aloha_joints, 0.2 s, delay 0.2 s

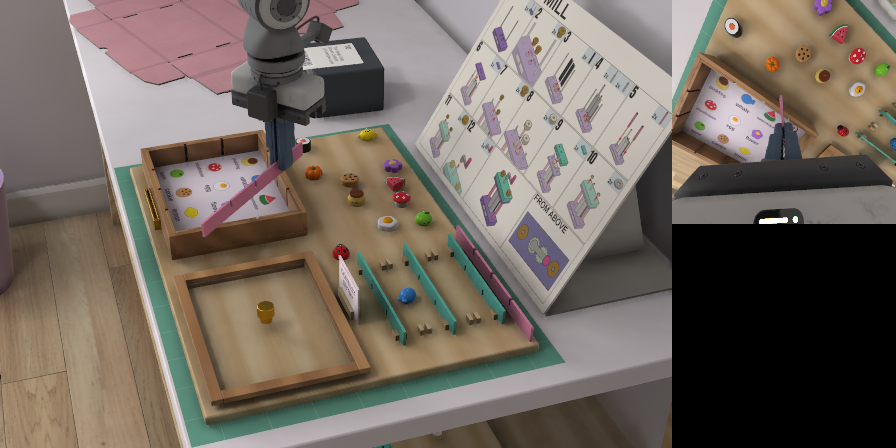R joints -9 35 102 1 42 -31, 597 85 92, 1 1 -100, 64 -77 0, 2. Torso joints 488. Base. Camera 281 -1076 795, 26 79 -56, 95 -32 -1
[-0.155, 0.619, 1.778, 0.011, 0.733, -0.544, 0.02, 0.488, 0.000, 0.000, 0.000]

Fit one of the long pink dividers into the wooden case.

[-0.323, 0.597, 1.821, 0.064, 0.718, -1.159, 0.00, 0.488, 0.000, 0.000, 0.000]
